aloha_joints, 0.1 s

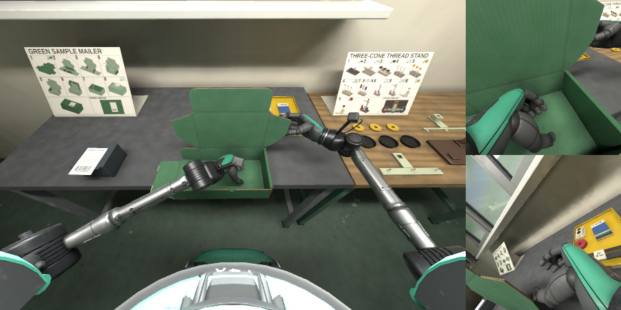R joints 17 36 -11 87 118 -47 2, 542 -170 925, -1 99 -14, 100 1 2, 42, tips 15 18 125, 21 75 126, 4 75 126, -12 76 121, -27 78 109. L joints 27 35 -57 119 15 -58 79, 408 -30 810, -4 -53 -85, -100 0 5, 44, tips 15 -17 125, 21 -76 126, 4 -77 126, -13 -75 122, -28 -78 110. Torso joints 260. Base. Head 0 47. Camera 123 0 1305, 60 0 -80, 0 -100 0
[0.471, 0.616, -0.999, 2.076, 0.262, -1.011, 1.385, 0.46, 0.015, -0.017, 0.125, 0.021, -0.076, 0.126, 0.004, -0.077, 0.126, -0.013, -0.075, 0.122, -0.028, -0.078, 0.110, 0.291, 0.636, -0.196, 1.520, 2.058, -0.814, 0.035, 0.44, 0.015, 0.018, 0.125, 0.021, 0.075, 0.126, 0.004, 0.075, 0.126, -0.012, 0.076, 0.121, -0.027, 0.078, 0.109, 0.260, 0.000, 0.000, 0.000, 0.000, 0.819]

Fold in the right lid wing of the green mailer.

[0.469, 0.615, -1.001, 2.056, 0.280, -1.002, 1.383, 0.46, 0.015, -0.017, 0.125, 0.022, -0.076, 0.126, 0.004, -0.077, 0.126, -0.016, -0.084, 0.123, -0.028, -0.079, 0.110, 0.193, 0.669, -0.161, 1.611, 2.091, -0.788, 0.028, 0.44, 0.015, 0.018, 0.125, 0.021, 0.075, 0.125, 0.004, 0.075, 0.126, -0.012, 0.076, 0.121, -0.027, 0.078, 0.109, 0.260, 0.000, 0.000, 0.000, 0.000, 0.818]
